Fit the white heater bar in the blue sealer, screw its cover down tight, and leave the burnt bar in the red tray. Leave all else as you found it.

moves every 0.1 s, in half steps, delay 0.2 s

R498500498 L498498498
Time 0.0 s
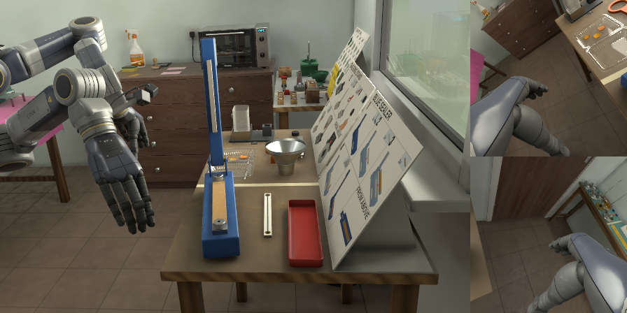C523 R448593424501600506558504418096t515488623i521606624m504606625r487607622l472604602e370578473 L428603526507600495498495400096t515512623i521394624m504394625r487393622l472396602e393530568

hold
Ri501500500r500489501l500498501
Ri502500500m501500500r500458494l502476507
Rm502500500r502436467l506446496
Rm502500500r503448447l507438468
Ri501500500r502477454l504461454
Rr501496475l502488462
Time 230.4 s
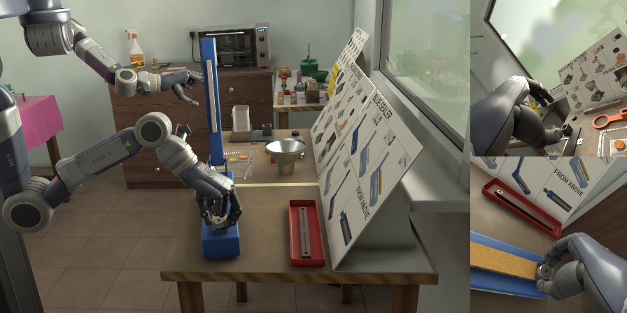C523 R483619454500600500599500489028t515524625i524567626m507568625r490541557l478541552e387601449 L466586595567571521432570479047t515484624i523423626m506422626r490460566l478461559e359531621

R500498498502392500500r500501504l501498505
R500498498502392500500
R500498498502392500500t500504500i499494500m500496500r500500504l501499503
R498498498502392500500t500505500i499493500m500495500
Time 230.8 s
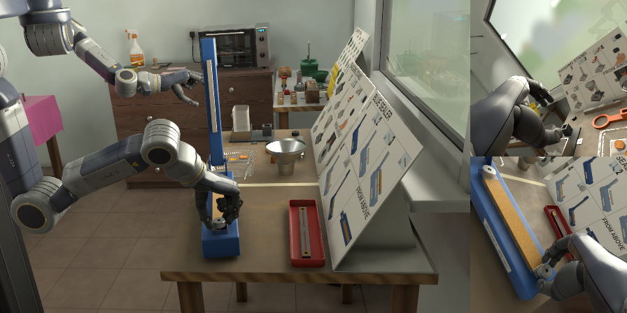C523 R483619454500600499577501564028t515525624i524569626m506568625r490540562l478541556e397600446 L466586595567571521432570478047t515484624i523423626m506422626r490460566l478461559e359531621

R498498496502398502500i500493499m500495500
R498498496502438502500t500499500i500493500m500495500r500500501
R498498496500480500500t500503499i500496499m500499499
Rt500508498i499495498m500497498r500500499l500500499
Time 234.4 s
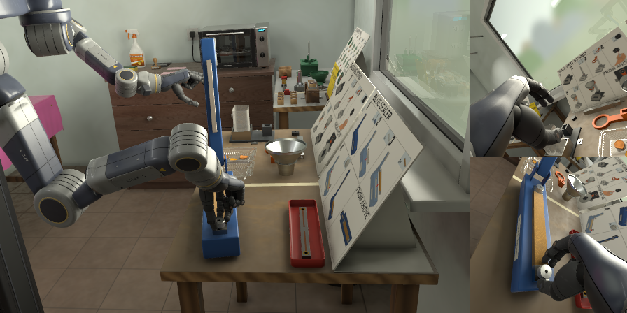C523 R483619454500600499530500595025t515527625i524566626m507567626r490540565l479539559e410596444 L467586595567571521432570479047t515484624i523423626m506422626r490460566l478461559e359531621

Rt500504499i499497499m500499499
R498498496500500500500t500509497i499495498m500498498r500500499l500501499
R498498496t501514496i499493498m499496497r500500497l501500497
R498498498500502500500t501511497i499494498m499495498
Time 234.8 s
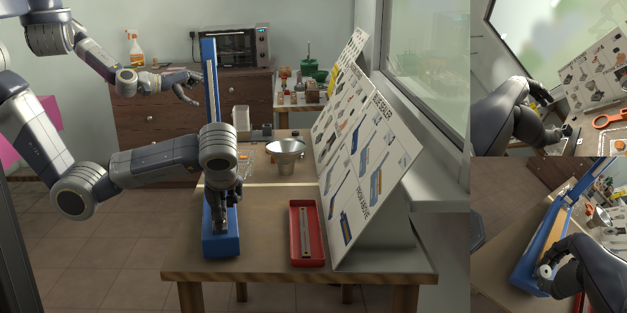C523 R483619454500600500496500600021t515528625i524563626m507563626r490540566l479539560e418592442 L467586596567571521432570478047t515484624i523423626m506422626r490460566l478461559e359531621

R498498498500534500500r500500497l501501497
R498498500500578500500r500500497l501500497
R498498500500602500500
R498498498500606500500t501512497i499493498r500500497l500500498
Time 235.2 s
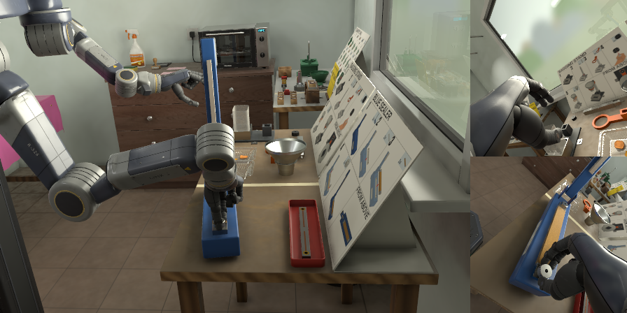C523 R483619454500600500507500600019t515530624i524563625m506563625r490540563l479539557e416593443 L467586595567571521432570479047t515484624i523423626m506422626r490460566l478461559e359531621

R498498498500608500500t501513497m500494498r500500497l500500498
R498498498500608500500l500500498
R498498498500606498500i499492498r500501498l500501498
R500498498500604498500t502513496r500501498e459504510
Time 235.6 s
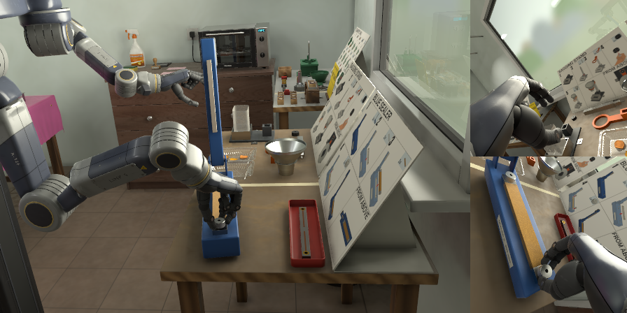C523 R483619454499600500577501564018t514530624i524563625m506563625r490540560l479539554e397600446 L466586595567571521432570478047t515484624i523423626m506422626r490460566l478461559e359531621

R500498498500604500500e484500526
R500500498500606500500
R500500498500608500500i498493498r499501499l500501499
R500498496498610500500
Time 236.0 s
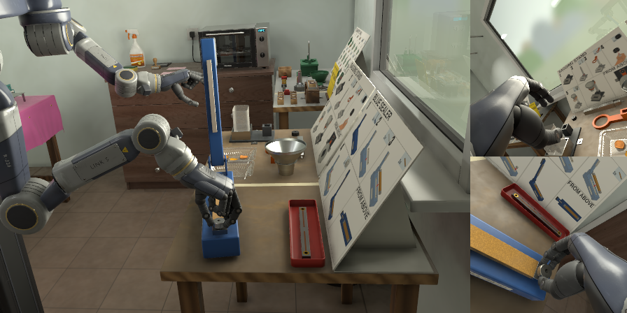C523 R483619454500600500599500488018t514530624i525563625m506563625r490541557l479540552e387601449 L466585595567571521432570478047t515484624i523423626m506422626r490460566l478461559e359531621

R500498496498610502500
R500498496500608502500r500501500e569468570
R498498496500550500500t501507499i499497499m500498499
R498498498498462500500t501500500i500501500m500501500r500499500
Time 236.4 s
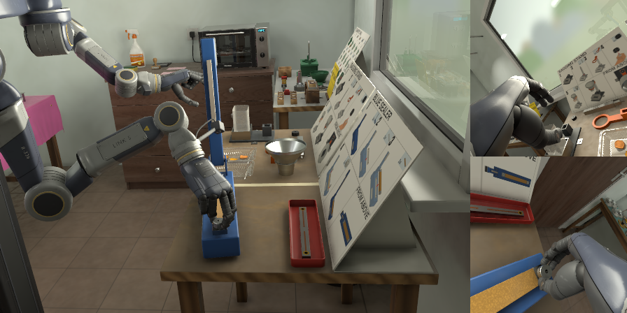C523 R483619454500600500566500425018t514529624i524562625m506562625r490541556l478541551e397599458 L466586596567571521432570478047t515484624i523423626m506422626r490460566l478461559e359531621

R498498496500408502500t501499500i500502500m500502500r500499500
R496500496500394502500t500498500i501503500m500503500
R498500498500394500500t499497500i500504500m500504500
R498500500502394500500i500503500
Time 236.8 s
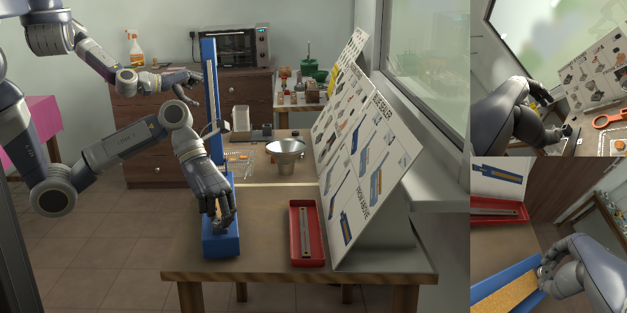C523 R483619454500600500567500426021t515527625i524563625m506564625r490541557l478541551e395599457 L466586595567571521432570479047t515484624i523423626m506422626r490460566l478461559e359531621

R498500498502396500500t500499500i500503500r500500502l500499501
R498500498502398500500m500501500l500499504e510500477
R498500498502396500500i500501500r500499506l500499503
R498502496502394500500r500499504l501499505
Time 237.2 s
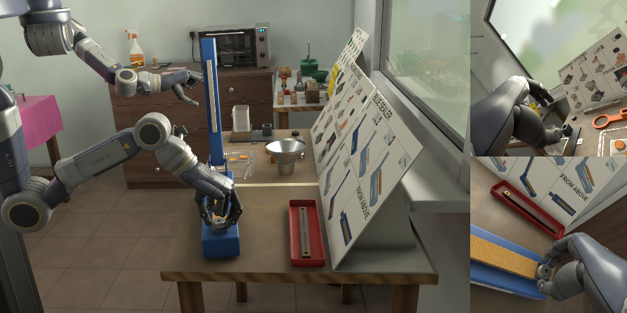C523 R483619454500600500599500487027t515525625i524567625m506567625r490541557l478541551e387601449 L466586595567571521432570479047t515484624i523423626m506422626r490460566l478461559e359531621

R500500498502392500500l500500503
R500498498502392500500r500500502l500500503
R498498498502390502500t500506500i500495500m500495500r500501504l500499503
R498498498502390502500
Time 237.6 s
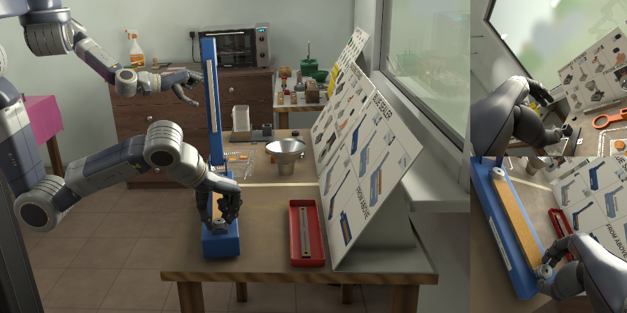C523 R483619454500600499571500570028t515525625i524568625m506568625r490540562l478540556e399599447 L466586595567571521432570479047t515484624i523423626m506422626r490460566l478461559e359531621

R498496496502414500500t500506500i500495500
R498496496500458500500t500501499i500494500m500495500r500500501
R498498498500488502500t500504499i499498500m500499500
Rt500508498i499496499m500497499r500500499l501500499
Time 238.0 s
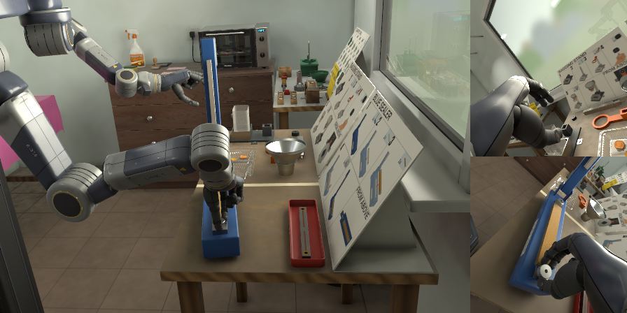C523 R483619454501600500502500600021t515528625i524564626m506564625r490541566l478539559e417592443 L467586595567571521432570479047t515484624i523423626m506422626r490460566l478461559e359531621

Rt501514496i498495497m500495497r500500497l501501497
R498500498500522500500t501515496i499493498m500494497
R498500498500566500500i499493498r500500497
R498498500500596500500r500500497l501500498
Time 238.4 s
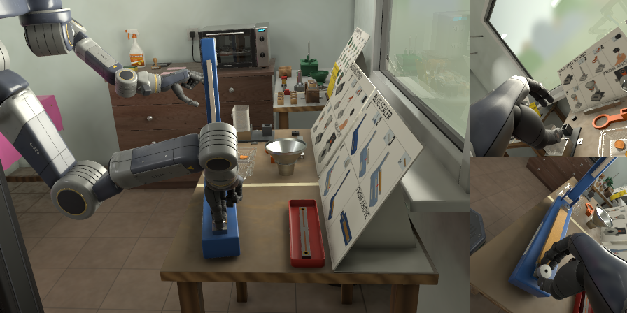C523 R483619454500600500496500600019t515530625i524563626m506563626r490540565l479539558e418592442 L466586595567571521432570478047t515484624i523423626m506422626r490460566l478461559e359531621

R498500500498606500500l501500498
R498500498498608500500m500493498r500500497l500500498
R498500498500608498500r500500497l500500498
R498500498500606498500
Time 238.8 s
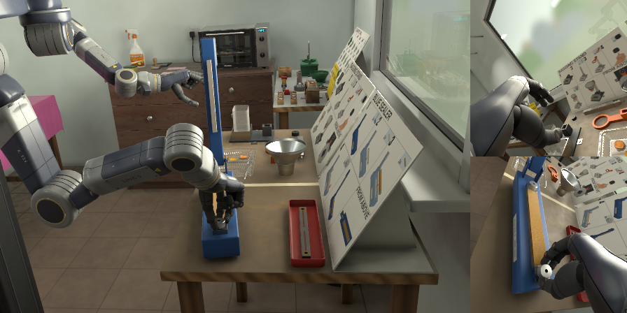C523 R483619454499600500557501582018t514530624i524563626m506563625r490540561l479540555e403598446 L466585595567571521432570479047t515484624i523423626m506422626r490460566l478461559e359531621

R498500498500604500500t503514496m500493497r500501497l500501498
R500500498500604500500e476502518
R500500498498606500500
R500500498498608500500r499501499l500501499
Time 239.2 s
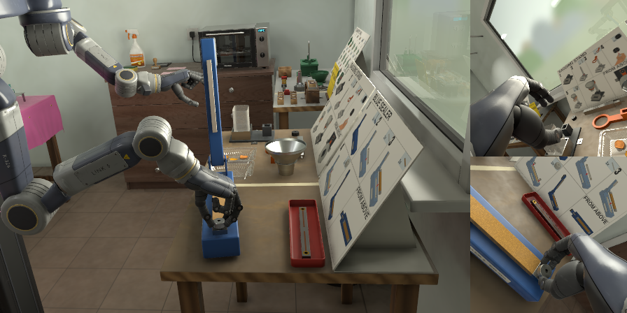C523 R483619454499600500597501524018t514530624i524563626m506563626r490540559l479540553e388601447 L466586596567571521432570478047t515484624i523423626m506422626r490460566l478461559e359531621

R500500498500610500500e543488548
R500500498500610500500
R500500498498608500500m500494498r500501499
R500498496498574500500t501509498i499496499m500497499
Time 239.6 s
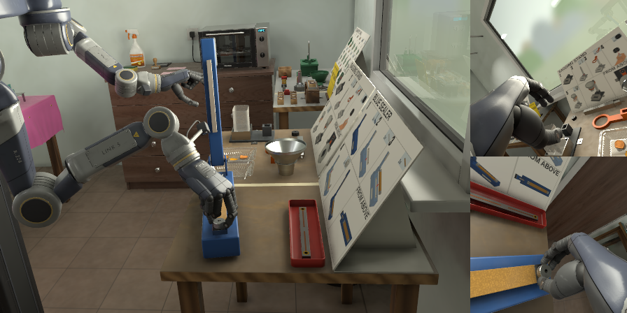C523 R483619454500600500584500446018t515530624i524563626m506562625r490542557l478541552e392600454 L466586596567571521432570478047t515484624i523423626m506422626r490460566l478461559e359531621

R500498496500490502500t500502500i500499500m500499500r500499500
R500500496500420502500t501499500i500502500m500501500r500499500
R498500496500394502500t501498500i500503500m500503500
R498500498500392502500t500497500i500505500m500504500
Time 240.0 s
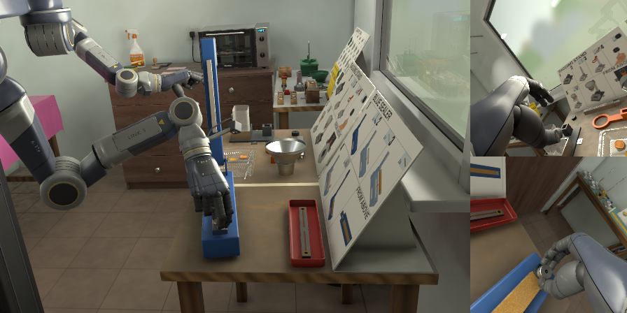C523 R483619454500600500545500411019t514529625i524563626m506563625r490542556l478541551e399597461 L467586596567571521432570478047t515484624i523423626m506422626r490460566l478461559e359531621

R498500500502394500500i500504500m500504500
R498500500502394500500i500503500r500500501l500500501
R498500498502396500500r500499502l501498503e502502476
R498500498502396500500m500501500r500499506l501498505
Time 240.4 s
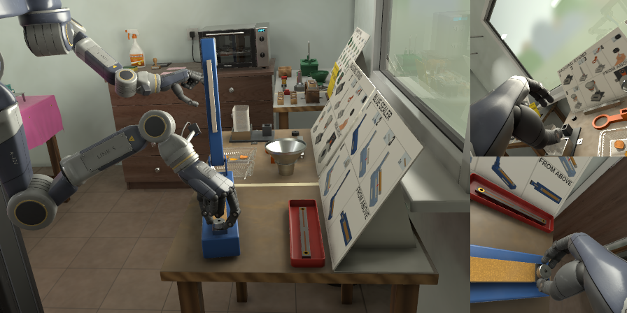C523 R483619454499600500596501471026t515525625i524567626m506566625r490541556l478541551e388601450 L466585595567571521432570479047t515484624i523423626m506422626r490460566l478461559e359531621

R498500496502394500500t500500499r500499504l500499504
R500498498502390500500r500500503l500500502e572486491
R500498498502390500500r500500502l500500502
R500498498502390500500t500505500i500494500m500495500r500500505l501499504
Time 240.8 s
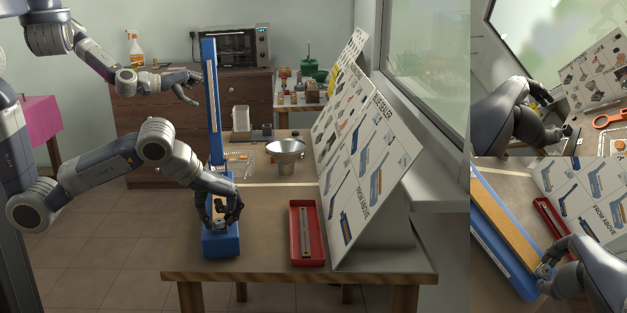C523 R483620454499600499592501539029t515525625i524569626m506568625r490540560l479540555e393601448 L466586595567571521432570479047t515484624i523423626m506422626r490460566l478461559e359531621

R498496498504390500500t500504500r500500504
R498496496502402500500t500504500i500494500m500495500
R498496496502442500500t500499500i500494500m500495500
Rt500503499i499497499m500498499l500500499
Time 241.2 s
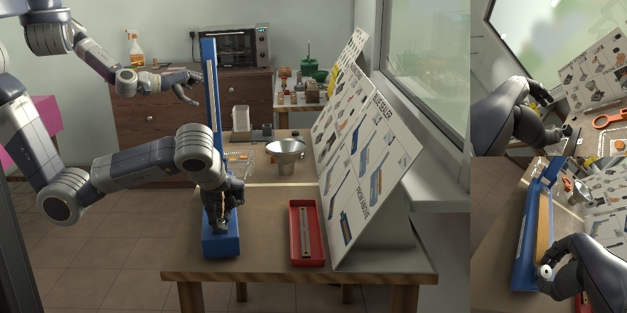C523 R483620454500600499522500598022t515527624i524564626m506565625r490540565l479539559e412595444 L467586595567571521432570479047t515484624i523423626m506422626r490460566l478461559e359531621

Rt500508498i499495498m500497498r500500498l500501498
Rt501514496i498494497m500496497r500500497l501500497
Rt501513497m500495498l501500497
Ri499493498m500494498r500500497l501500497
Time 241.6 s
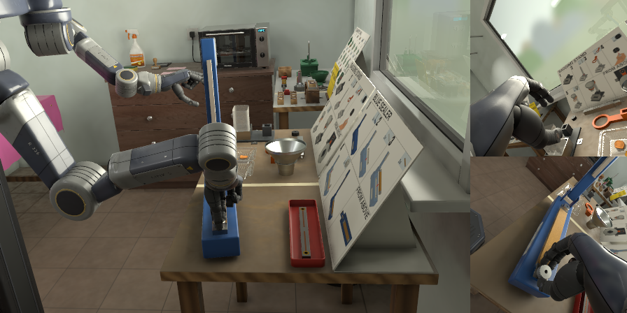C523 R483619454500600500496500600020t515528624i524563626m506563625r490540566l479539559e418592442 L466586596567571521432570478047t515484624i523423626m506422626r490460566l478461559e359531621

R498498498500528500500r500500497
R498498498500574500500l500500498
R498500498500600500500r500500497l500500498
R498500498500606500500
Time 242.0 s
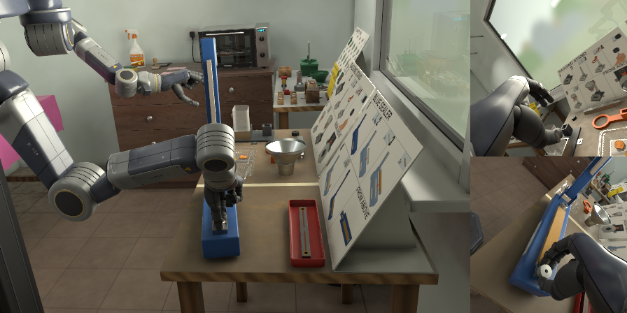C523 R483619454500600500506500600018t515530624i524563625m506563625r490540562l479539556e416593442 L467586595567571521432570479047t515484624i523423626m506422626r490460566l478461559e359531621

R498500498500608500500r500501497l500501498
R498500498500608500500
R498500498500606500500
R500500498498604500500t502511497r500501498l500501499e459506516
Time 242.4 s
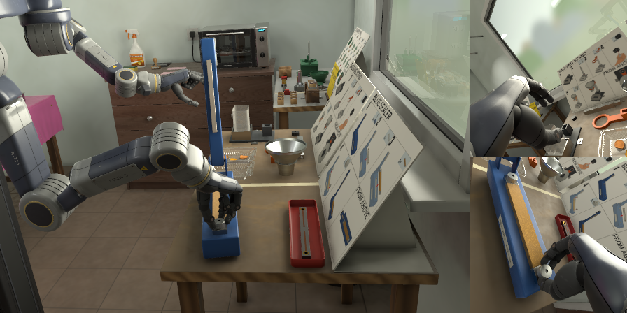C523 R483619454500600500576500565018t515530624i524563625m506563625r490540559l479539553e397600446 L466586595567571521432570478047t515484624i523423626m506422626r490460566l478461559e359531621

R500498498498604500500e482502528
R498498498500604500500
R500500498500604500500r499502499l500501499
R500500496498606500500
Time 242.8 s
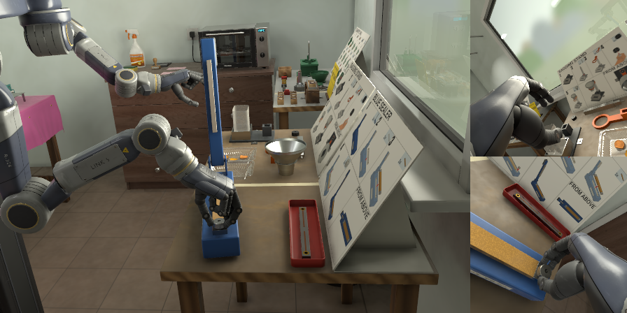C523 R483619454499600500600501490018t515530624i524563625m507563625r490541557l478541552e387601449 L466586596567571521432570478047t515484624i523423626m506422626r490460566l478461559e359531621

R498498496498608500500
R500498498500608500500e565470570
R500498498500566500500t501507499i499496499m500497499
R498498498500480500500t500501500i500501500m500499500
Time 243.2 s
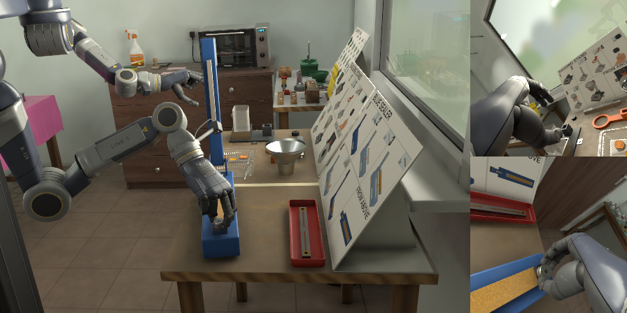C523 R483619454500600500561500421018t516529624i524562625m506562625r490543556l478542551e396599458 L466586595567571521432570478047t515484624i523423626m506422626r490460566l478461559e359531621

R498500496500416500500t501499500i500502500m500501500
R498500496500394500500t500498500i500503500m500503500
R498500498500392500500t500497500i500504500m500504500
R500498500500394500500
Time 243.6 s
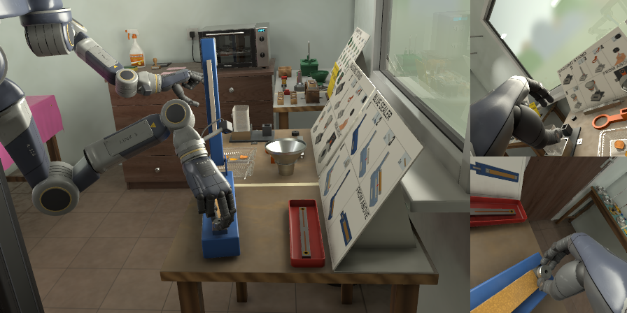C523 R483619454500600500563500422021t516527625i524563625m506563625r490543556l478542551e395599458 L467586595567571521432570479047t515484624i523423626m506422626r490460566l478461559e359531621

R500498500502396500500t500499500
R498500498502396500500i500502500m500502500r500498504l501498504e504500474
R498500496502396498500l500499503
R498500496502394500500r500498507l501498506
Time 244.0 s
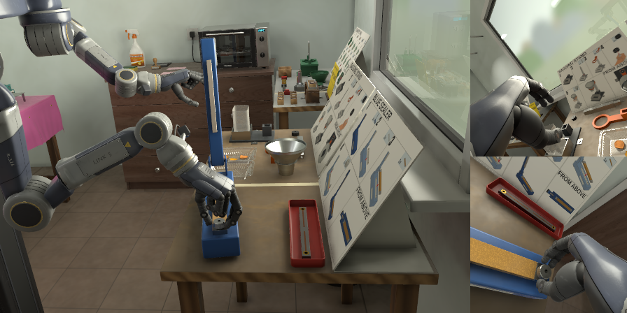C523 R483619454499600499600501493027t516525624i524567625m506567625r490543556l478542551e388601450 L466586595567571521432570479047t515484624i523423626m506422626r490460566l478461559e359531621

R500498500504392500500t499500500i499500500r500500504
R500498498504392500500r500500502l500500503
R500498498502392500500t499506500i500495500m500495500r500499504l500500503
R498498498500392500500i500495500
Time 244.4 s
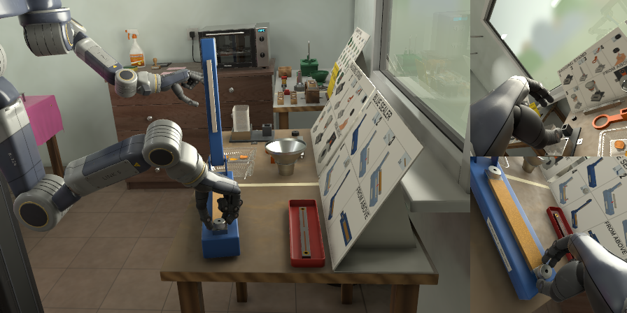C523 R483620454500600499574501568028t516525624i524568625m506568625r490541562l479539557e398599448 L466585595567571521432570479047t515484624i523423626m506422626r490460566l478461559e359531621

R498496496502406500500i500495500m500495500
R498496496502448500500t500500499i500494500m500495500
R498498498500484500500t500504499i500498499m500498499
Rt501509497i499496498m500497498r500501498l501500498
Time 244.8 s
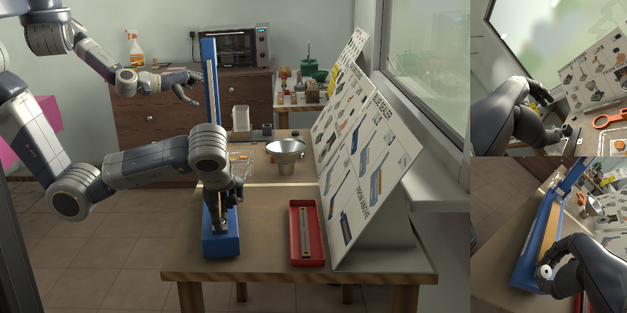C523 R483619454500600500503500600021t515528625i524564626m506564626r490540566l478539560e416593444 L467586595567571521432570479047t515484624i523423626m506422626r490460566l478461559e359531621

Rt501514496i499495497m500495497r500500497
R498500496500514502500t501514496i499494498l501500497
R498498498500556502500t501513497r500500497
R498498500500594500500m499494498r500500497l501500498
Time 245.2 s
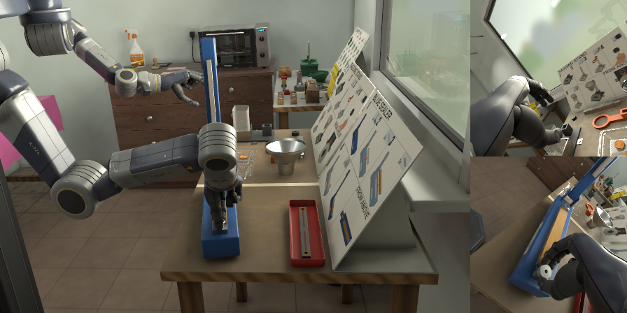C523 R483619454500600500496500600019t515529624i524563625m506563625r490540564l479539558e418592443 L466586595567571521432570478047t515484624i523423626m506422626r490460566l478461559e359531621

R498498500500606498500t502512497l501500498
R498498498500608498500r500500497l500500498
R498500498500608500500
R500500498500606500500r500501497l500500498
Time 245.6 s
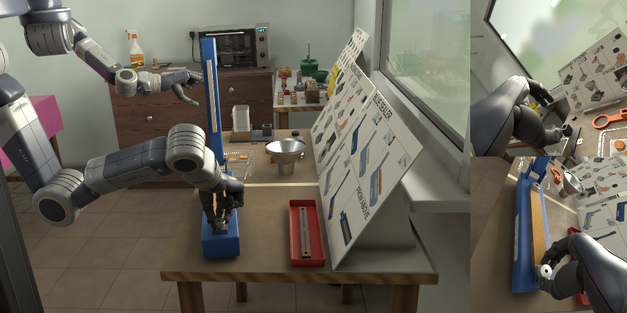C523 R483619454500600500554500584018t514530624i524563625m506563625r490540561l479540556e404598446 L466585595567571521432570479047t515484624i523423626m506422626r490460566l478461559e359531621

R500500498500604500500
R500498498500604500500r500501498l500501498e469504517
R500498498500604500500
R500500498498604500500
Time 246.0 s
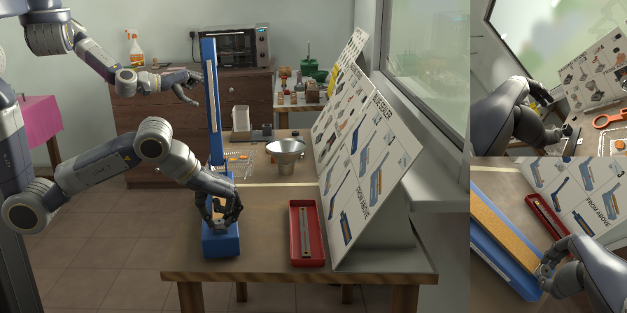C523 R483619454499600500598501518018t515530624i524563625m506563625r490540558l479540553e388601447 L466586596567571521432570478047t515484624i523423626m506422626r490460566l478461559e359531621

R500500498498606500500r500501499l500501499e536490545
R500498498500608500500
R500498496500608500500
R500498496498594500500t501510498i499496499m500496498
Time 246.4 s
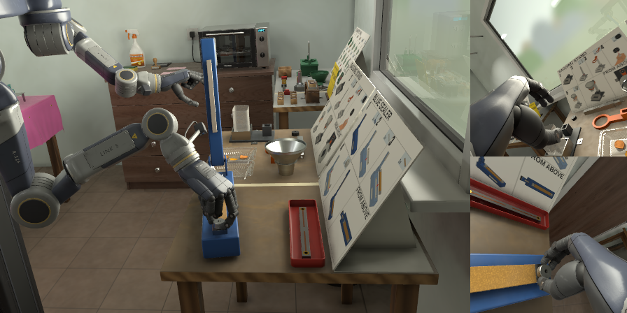C523 R483620454500600500587500451018t515530624i524563625m506563625r490541557l478541552e391600454 L466586595567571521432570478047t515484624i523423626m506422626r490460566l478461559e359531621

R500498496498516502500t501504500i500499500m500499500
R498498496500434502500t501500500i500501500m500501500
R498500496500398502500t501498500i500503500m500502500
R498500496500392502500t499497499i500504500m500504500
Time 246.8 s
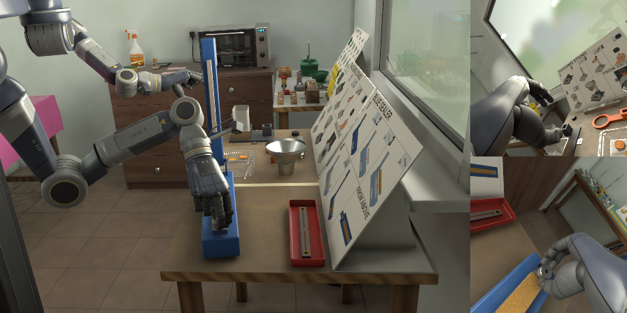C523 R483619454500600500541500409019t514529625i524562625m506563625r490542557l478541551e400597463 L467586596567571521432570478047t515484624i523423626m506422626r490460566l478461559e359531621

R498500498502392500500
R498500500502394500500
R498500500500396500500i500501500m500502500r500500503l501498502e496502474
R498500498502396500500i500501500r500499504l501498503
